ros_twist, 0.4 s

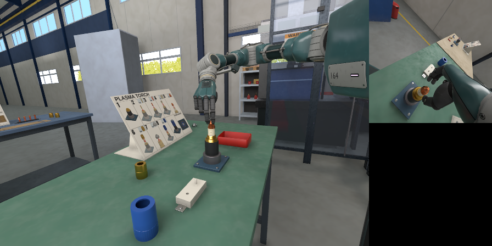R 440 -84 1033, -2 2 -100, 5 100 2, 40, tips 15 20 125, 24 74 125, 6 75 125, -10 41 65, -21 39 59. Base. Camera 395 530 1176, 22 -94 -24, -97 -21 -6

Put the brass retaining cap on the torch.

twist: {linear: {x: 0.098, y: 0.056, z: 0.020}, angular: {x: 0.00, y: -0.01, z: -0.08}}
gripper: {position: 0.056}
thumb: {thumb_x: 0.000, thumb_y: -0.006, thumb_z: 0.000}
index: {index_x: 0.000, index_y: 0.008, index_z: 0.000}
middle: {middle_x: 0.000, middle_y: 0.006, middle_z: 0.000}
ring: {ring_x: 0.000, ring_y: -0.002, ring_z: 0.003}
little: {little_x: 0.000, little_y: 0.000, little_z: 0.000}
cmd_vel: {linear: {x: 0.000, y: 0.000}, angular: {z: 0.000}}
